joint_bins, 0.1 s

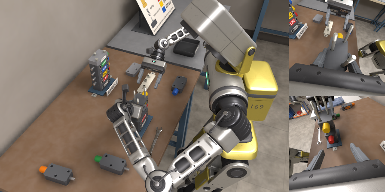R joints -10 82 -8 130 -62 36 -56, 348 -180 971, 28 80 -54, 94 -33 0, 79. L joints 55 33 -56 103 -74 71 -52, 380 -13 993, -26 -78 -57, -95 32 0, 56. Torso joints 424. Base. Camera 287 821 1856, 5 -72 -69, -100 -8 0

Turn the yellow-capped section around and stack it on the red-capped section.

128 128 128 128 128 128 128 183 124 128 126 126 126 126 124 97 128 128 128 128
